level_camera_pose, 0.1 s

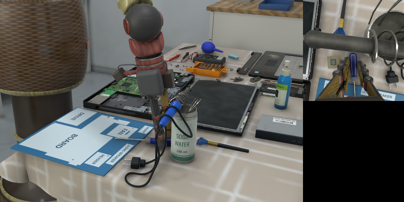R 31 432 808, 17 98 -3, -21 1 -98, 20. Base. Camera 457, 0 39 92, 100 -1 0
R508608452517598497479501402020 B500500500

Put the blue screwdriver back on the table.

R508608452517598497479501402014
